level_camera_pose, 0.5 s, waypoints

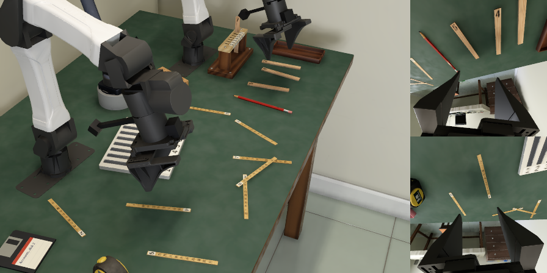R -95 705 795, 31 94 -10, 22 3 97, 75. L 210 714 1324, 33 91 -25, 81 -14 57, 75. Camera 1626, 1 61 79, 100 -1 0
R476676449531594490522503597075 L553678581533591475581486557075

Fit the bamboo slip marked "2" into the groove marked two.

R464680449518598491538501593024
